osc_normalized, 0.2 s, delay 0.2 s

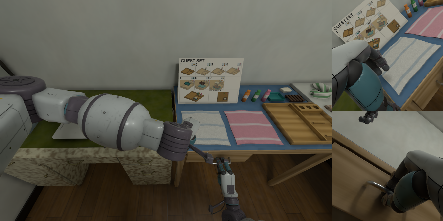R 523 -293 674, 97 1 -23, 23 -1 97, 0, tips 20 50 153, 29 62 154, 6 61 152. L 525 -101 893, 13 -6 -99, -90 40 -15, 84, tips 21 -6 153, 30 -110 155, 5 -110 154. Base. Head 0 46. Camera 215 0 1398, 70 0 -72, 0 -100 0

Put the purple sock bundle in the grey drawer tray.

[0.024, 0.000, 0.000, 0.000, 0.000, 0.000, 1.00, 0.000, 0.000, 0.000, 0.000, 0.000, 0.000, 0.000, 0.000, 0.000, 0.000, 0.000, 0.000, 0.000, 0.000, 0.000, -0.41, 0.000, 0.000, 0.000, 0.000, 0.000, 0.000, 0.000, 0.000, 0.000, 0.000, 0.000, 0.000, 0.000, 0.000]
